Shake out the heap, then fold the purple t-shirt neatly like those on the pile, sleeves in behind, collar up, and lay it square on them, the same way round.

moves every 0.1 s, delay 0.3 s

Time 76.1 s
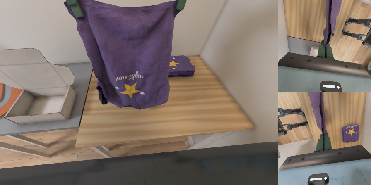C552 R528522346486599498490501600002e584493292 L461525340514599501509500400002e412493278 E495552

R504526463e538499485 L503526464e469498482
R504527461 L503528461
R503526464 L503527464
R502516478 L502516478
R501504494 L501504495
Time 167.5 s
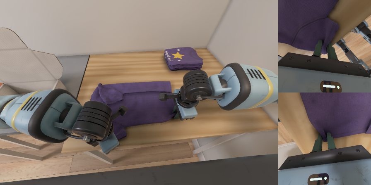C552 R543614308499600507487493599016e618552287 L473615279496600505557506418019e398562281 E495552

R500503503 L498501503
R500503503 L498501503
R500503503499500500495 L498501503
R500503503 L498501503
hold
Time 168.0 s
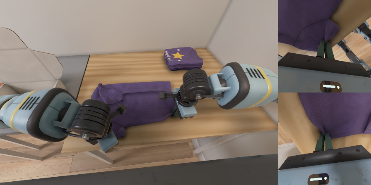C552 R542614309499600508487492599006e618552287 L472615281496600505557506418005e397561281 E495552

hold
L500502501500500500495
hold
hold
hold
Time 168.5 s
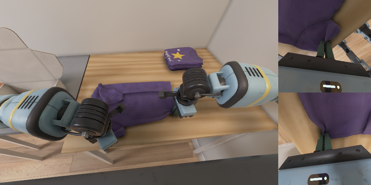C552 R542614310499600507487493599004e618552287 L471615282496600505557506418005e396561280 E495552

hold
L500498501501501500500
R500501501 L500494501501502500500
R500500501499500500500 L500491502501502500500
R500499501498500500500 L499489503501502499500
R500497500 L499487504502502499500
R499496500499500499500 L500485504502503499500
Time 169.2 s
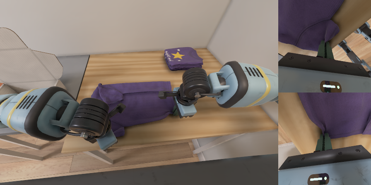C552 R542614310499600507487493599004e618552287 L471613282497600507556507418003e396560281 E495552

R500496500 L500486504
R500496500499501500500 L500487505501502499500e498489501
R500496500497501500500 L500486507500504500500e498487502
R500495501496500500500 L499485508499507500500
R500495502497500500500 L499486510499507501500
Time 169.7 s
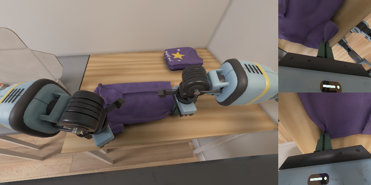C552 R542612310500600505487495599004e617552287 L471606284498600509553509416003e395556281 E495552

R500496502497501500500 L499486512499507501500
R500496503496501499500 L499485514499507500500
R500496504496501499500 L498487516499507500500
R499496503497501500500e497495503 L498489516499507501500
R499497503497500500500 L498491516498507501500
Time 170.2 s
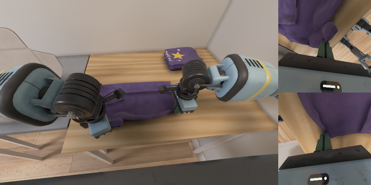C552 R542610310500600499488501599004e616550288 L471598289499600509543508410003e394550282 E495552

R500498503496500500500 L499493515498507500500
R500499504495501499500 L499495516497508500500
R499499504495501499500 L499496517497508500500
R499499504495500500500 L498497517497508500500
R500499504496500500500 L498497517497508500500
